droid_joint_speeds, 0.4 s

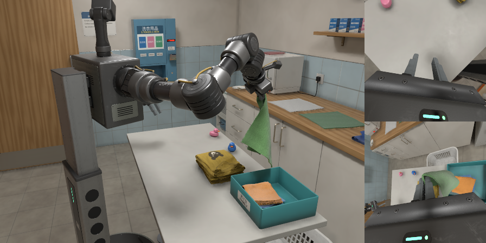R joints 60 94 -29 110 -75 15 -53, 460 -536 1242, 63 27 -72, -6 -91 -40, 3. L joints 92 61 -113 124 -37 -4 75, 450 237 985, 20 -54 -82, -95 -32 -2, 35. Torso joints 815. Base. Camera -432 -1229 1533, 56 76 -34, 80 -60 -2

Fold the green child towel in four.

[0.69, -0.54, -0.45, 0.11, -0.36, -0.52, 0.32, 1.00, -0.09, 0.02, 0.03, 0.05, 0.16, -0.11, 0.02, 0.68, 0.002, 0.000, 0.000, 0.000]
